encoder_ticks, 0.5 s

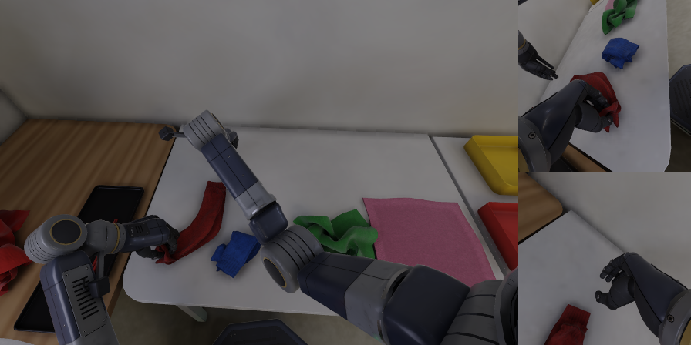R joints -36 50 4 57 -27 -78 41, 609 63 823, 0 0 -100, 99 -16 0, 28, tips 15 26 124, 21 68 125, 4 68 125, -12 68 122, -28 70 109. L joints 92 2 -69 114 43 -106 -70, 350 202 777, 2 -3 -100, -47 88 -4, 10, tips 15 -33 125, 21 -59 126, 4 -59 125, -13 -55 122, -28 -59 109. Torso joints 516. Base. Head -6 52. Camera 107 -7 1370, 62 -6 -78, -10 -100 0
1640,2613,2095,2696,1737,1158,2510,28,15,26,124,21,68,125,4,68,125,-12,68,122,-28,70,109,3096,2076,1268,3345,2540,845,1251,10,15,-33,125,21,-59,126,4,-59,125,-13,-55,122,-28,-59,109,516,0,0,2048,1984,2634

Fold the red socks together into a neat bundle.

1640,2614,2095,2694,1737,1158,2510,28,15,26,124,21,68,125,5,68,125,-12,68,122,-28,70,109,3081,2083,1260,3339,2534,859,1267,0,15,-42,124,21,-56,125,4,-50,125,-13,-47,121,-28,-50,109,515,0,0,2048,1985,2634
